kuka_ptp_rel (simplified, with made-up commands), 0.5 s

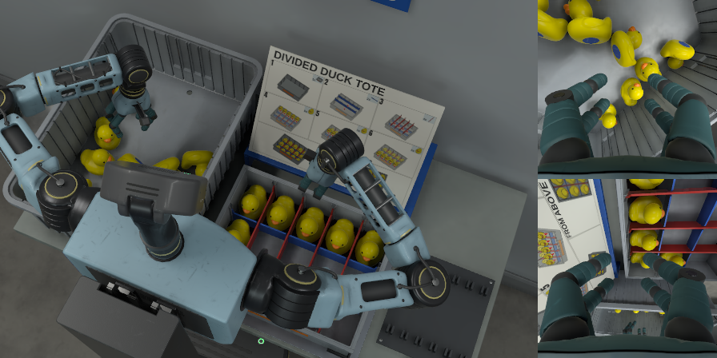R joints 48 54 -43 127 -101 97 63, 401 -158 252, 9 24 -97, -100 4 -9, 36, tips 19 -26 131, 19 26 131, -19 26 131, -19 -26 131. L joints 77 69 -85 114 85 -100 5, 381 322 190, -22 15 -96, -74 62 26, 47, tips 19 32 131, 19 -32 131, -19 -32 132, -19 31 131. Torso joints 680. Base. Camera -240 -343 1699, 37 18 -91, 40 -92 -1

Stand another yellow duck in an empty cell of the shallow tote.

R: PTP_REL {A1 -0.03, A2 0.05, A3 0.02, A4 0.02, A5 0.01, A6 -0.03, A7 -0.02}
R: GRIP(36.8)
L: PTP_REL {A1 -5.75, A2 2.36, A3 -2.19, A4 -9.72, A5 -6.44, A6 9.41, A7 -16.58}
L: GRIP(47.5)
